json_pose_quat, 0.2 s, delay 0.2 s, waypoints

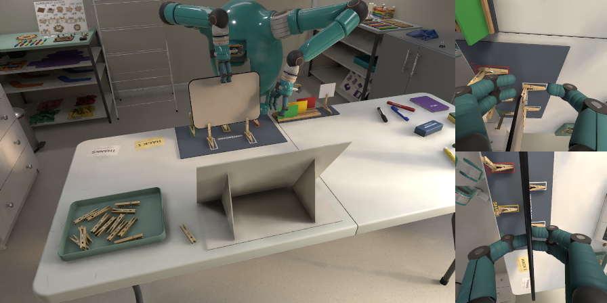R 488 135 993, 6 9 -99, 76 64 11, 1, tips 0 -11 129, 12 7 130, -12 7 131. L 378 320 842, 21 -23 -95, 77 64 1, 44, tips 0 32 129, 12 -30 131, -12 -30 131. Base. Camera 1514 666 1451, -73 -38 -57, -44 90 -3
{"right": {"position": [0.488, 0.135, 0.993], "rotation": [0.009, 0.422, 0.905, 0.055], "gripper": 0.001, "thumb": [0.000, -0.011, 0.129], "index": [0.012, 0.007, 0.130], "middle": [-0.012, 0.007, 0.131]}, "left": {"position": [0.378, 0.320, 0.842], "rotation": [0.145, 0.419, 0.894, -0.060], "gripper": 0.044, "thumb": [0.000, 0.032, 0.129], "index": [0.012, -0.030, 0.131], "middle": [-0.012, -0.030, 0.131]}, "base": [0.000, 0.000, 0.000]}

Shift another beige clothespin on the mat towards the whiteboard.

{"right": {"position": [0.507, 0.151, 0.990], "rotation": [-0.015, 0.424, 0.906, 0.011], "gripper": 0.000, "thumb": [0.000, 0.006, 0.116], "index": [0.012, -0.008, 0.119], "middle": [-0.012, -0.009, 0.120]}, "left": {"position": [0.379, 0.320, 0.841], "rotation": [0.144, 0.423, 0.893, -0.061], "gripper": 0.045, "thumb": [0.000, 0.031, 0.129]}}
